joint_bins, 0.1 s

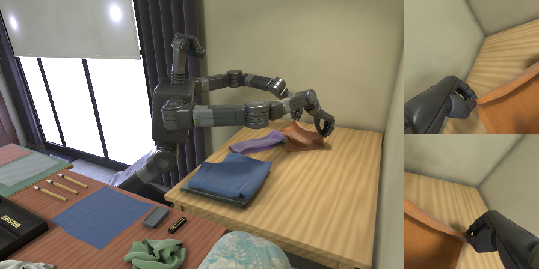R joints 103 15 -93 55 -107 55 -147, 733 -63 853, 3 1 -100, 97 24 3, 0, tips 17 47 122, 21 58 127, 4 49 124, -12 47 121, -27 49 109. L joints 103 29 -92 82 55 -77 75, 669 155 851, 3 1 -100, -96 -29 -3, 0, tips 17 -47 121, 22 -59 126, 5 -53 125, -12 -48 122, -27 -50 110. Torso joints 170. Base. Camera 226 -1292 1413, -5 92 -40, 100 2 -7

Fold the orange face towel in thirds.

128 130 128 132 128 129 130 0 128 128 128 128 128 128 128 128 128 128 128 128 128 128 128 128 129 128 132 128 126 131 0 128 128 128 128 128 128 128 128 128 128 128 128 128 128 128 128 128 128 128
